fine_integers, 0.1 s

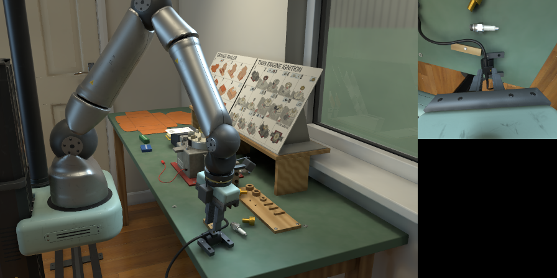R 342 -204 69, -4 16 -99, 28 -94 -17, 20. Base. Camera 42 -991 539, 33 90 -29, 94 -35 0
34226,-20437,6938,-29407,-4323,263,2008,0,0,0

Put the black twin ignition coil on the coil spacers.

34152,-20344,6709,-29456,-4362,222,2008,1,20,-3
